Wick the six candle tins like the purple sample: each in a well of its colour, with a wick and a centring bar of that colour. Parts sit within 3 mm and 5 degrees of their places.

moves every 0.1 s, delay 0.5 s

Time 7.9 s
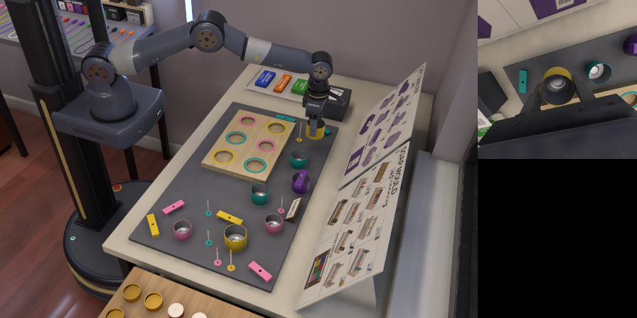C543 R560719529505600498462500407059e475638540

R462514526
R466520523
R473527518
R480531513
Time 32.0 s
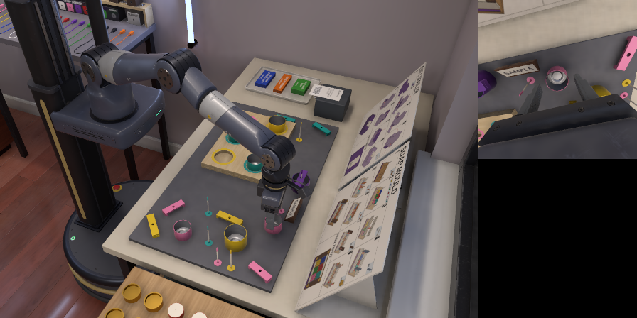C543 R522732441502600499470500405066e460647494

R499512501
R499509501
R499505500
hold
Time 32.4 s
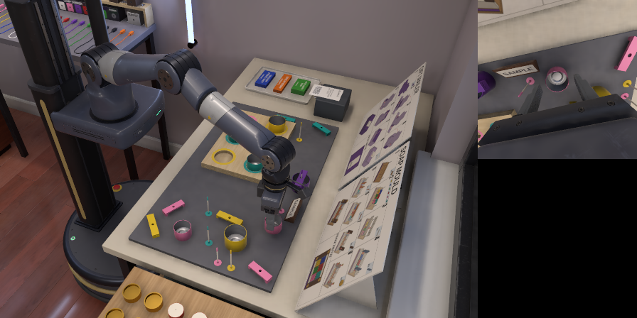C543 R522734441502600499470500405066e460648494

hold
R499499500500500500477
hold
hold
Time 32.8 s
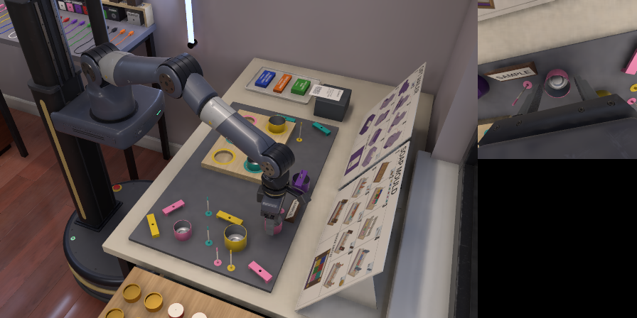C543 R523738442502600499470500405066e461651493

hold
hold
hold
hold
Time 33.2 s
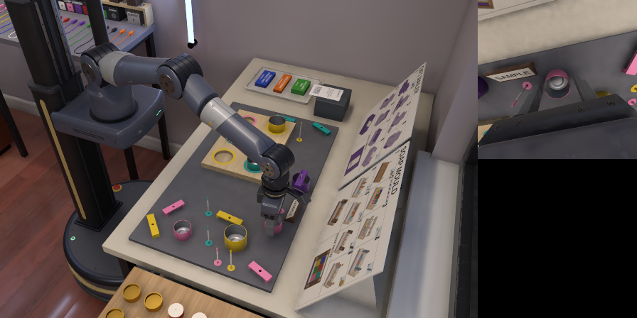C543 R522739441502600499470500405060e461651493

hold
R500485501
R500470502
R499456504
R498452507
R499456515
R499466523
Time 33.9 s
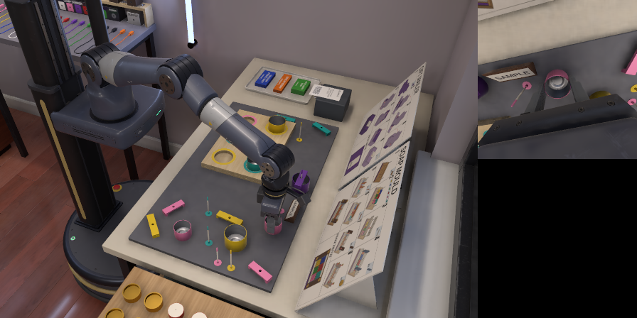C543 R523737441501600499470500405047e460650493

R499483534
R499497543
R500504550
R499505553
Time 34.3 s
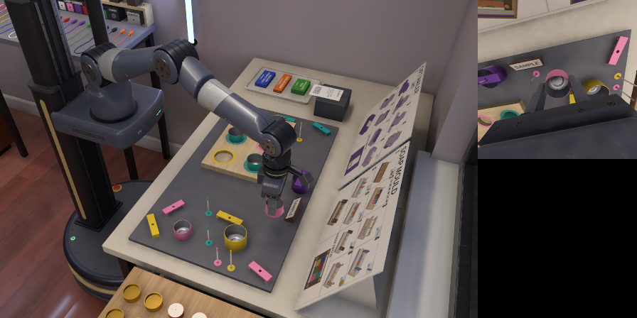C543 R522718445502600499470500405047e458638497

R499506554
R499506553
R499506553
R499506553
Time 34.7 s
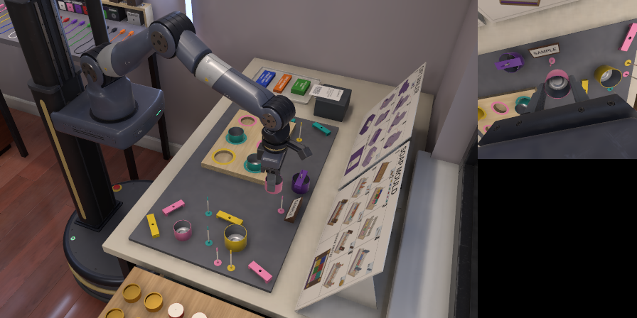C543 R522714462502600499470500405047e456625507

R499505553
R498505553
R498506554
R499507552
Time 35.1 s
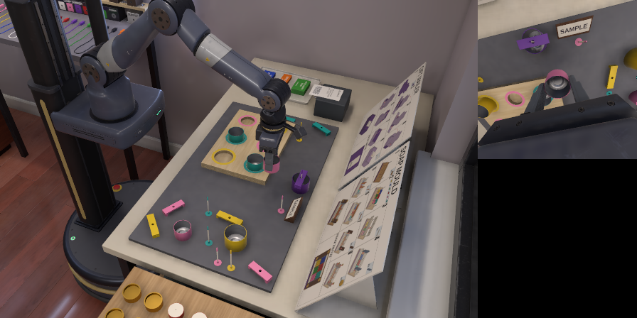C543 R522717483502600499470499405047e456618516

R499513544
R499519536
R499522522
R499520509
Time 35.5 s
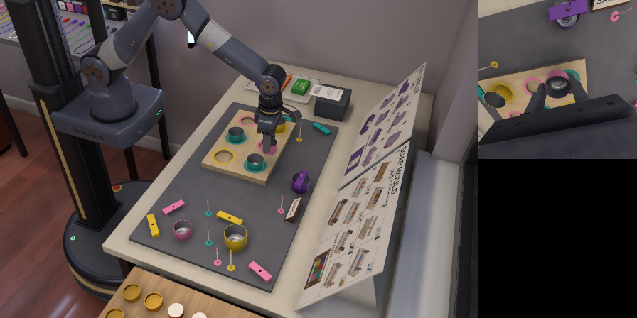C543 R522720509502600499470499405047e455611530

R499511501
R499503500
hold
hold
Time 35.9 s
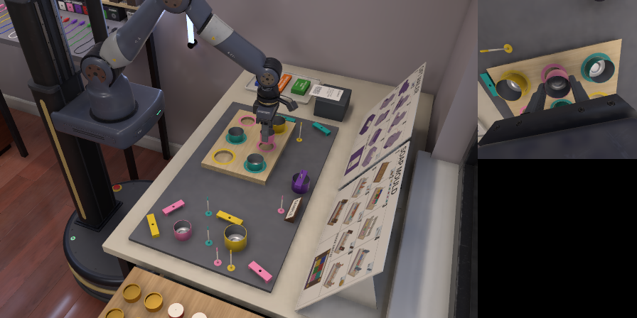C543 R521728525501600499470499405047e459613537

hold
hold
hold
hold
